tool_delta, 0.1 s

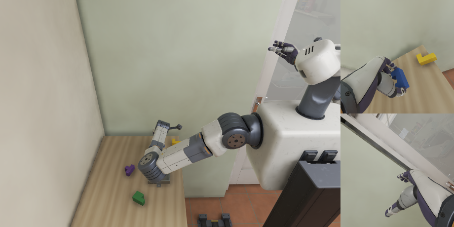R 524 294 1027, -81 -7 58, 58 -2 81, 96, tips 15 -12 123, 21 106 124, 4 106 125, -13 107 122, -28 104 102. L -36 887 967, 0 100 1, 20 1 -98, 39, tips 16 -10 124, 15 -84 125, 6 -44 63, -10 -42 56, -22 -42 51. Camera 984, 1 57 82, 100 -2 0

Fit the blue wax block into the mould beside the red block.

R500500500500500500500 L491525498500500522485t501478497i502522497m500500500r500500500l501501500
